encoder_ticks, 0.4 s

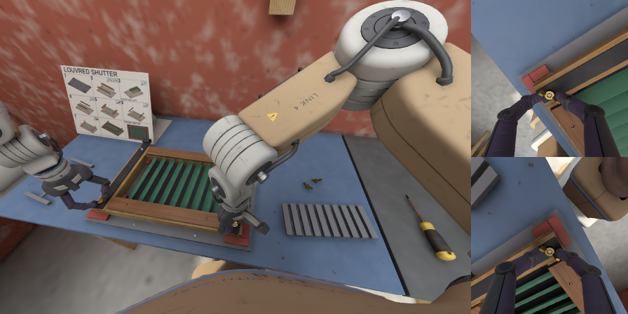R joints 109 -11 -106 113 -65 9 83, 243 -19 72, 0 0 -100, -64 77 0, 19, tips 0 -18 147, 0 18 147. L joints 118 55 -129 109 -69 9 -83, 355 396 71, -1 0 -100, 72 -70 0, 19, tips 0 18 146, 0 -17 146. Torso joints 513. Base. Camera 97 -5 529, 64 -7 -76, -10 -99 0
3289,1926,838,3334,1305,2146,2994,19,0,-18,147,0,18,147,3387,2672,577,3290,1259,2148,1098,19,0,18,146,0,-17,146,513,0,0,2048

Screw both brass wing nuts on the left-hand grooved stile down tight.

3244,1936,876,3324,1245,2131,3556,16,0,-17,146,0,16,146,3398,2665,558,3292,1271,2151,532,16,0,17,146,0,-16,146,514,0,0,2048
